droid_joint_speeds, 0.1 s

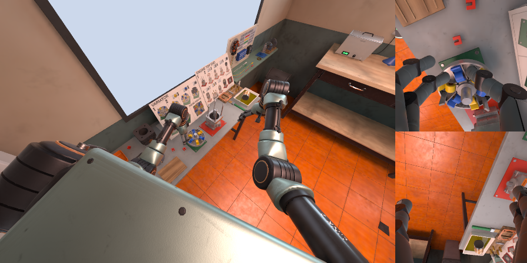R joints 46 -20 60 -14 -101 -78, 638 -64 291, 9 2 -100, 2 100 3, 126, tips 0 -75 146, 12 74 147, -12 74 147. L joints 11 9 90 11 -101 -134, 476 288 144, -1 -3 -100, 70 72 -2, 30, tips 0 15 146, 12 -41 146, -12 -22 147. Torso joints 904. Base. Camera 120 29 854, 51 23 -83, 41 -91 0

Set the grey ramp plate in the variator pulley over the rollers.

[0.01, 0.01, -0.02, 0.01, 0.01, 0.00, 0.00, 0.000, 0.000, 0.000, 0.000, 0.000, 0.000, 0.000, 0.000, 0.000, -0.67, 0.80, 0.57, 0.82, 0.16, 0.26, 0.76, 0.000, 0.000, 0.000, 0.000, 0.000, 0.000, 0.000, 0.000, 0.000, 0.000, 0.000, 0.000, 0.00]
